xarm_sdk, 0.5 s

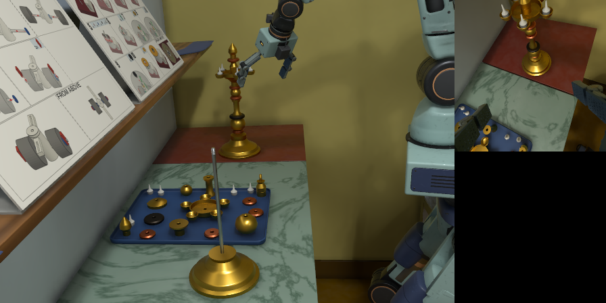R 521 -175 312, 43 -38 -82, -66 -75 0, 138. Base. Camera 110 1185 630, 34 -87 -36, -94 -34 -7
arm.set_servo_cartesian([521.1, -174.8, 311.8, 179.7, -35.0, -40.8])
arm.set_gripper_position(850)
base.move(0.0, 0.0, 0.0)

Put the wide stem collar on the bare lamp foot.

arm.set_servo_cartesian([528.3, -125.2, 307.2, 180.5, -48.7, -57.3])
base.move(0.0, 0.1, 0.0)
